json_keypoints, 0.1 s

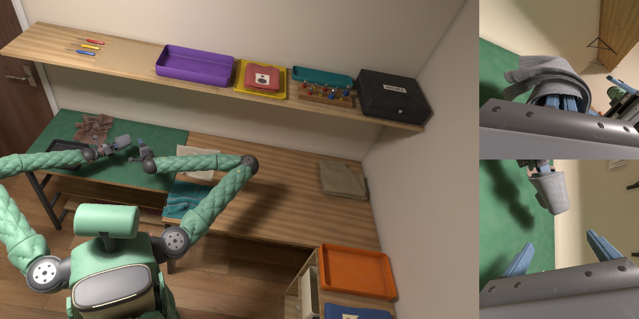R 717 -196 215, 94 12 -31, 31 4 95, 96. L 820 -114 178, 24 -97 8, -80 -16 58, 4. Base. Camera -576 -110 1547, 60 -33 -73, -34 -93 15
{"right": {"points": [603.5, -210.4, 252.3, 698.4, -198.3, 159.5, 734.6, -193.6, 269.8]}, "left": {"points": [790.8, 2.2, 168.8, 810.6, -115.6, 185.0, 829.7, -111.9, 171.0]}, "base": [0.0, 0.0, 0.000]}

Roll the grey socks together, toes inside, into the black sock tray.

{"right": {"points": [622.1, -215.6, 278.9, 700.6, -205.1, 171.6, 754.2, -197.9, 274.4]}, "left": {"points": [797.1, 1.3, 169.2, 815.4, -117.0, 183.5, 834.0, -113.4, 172.0]}}
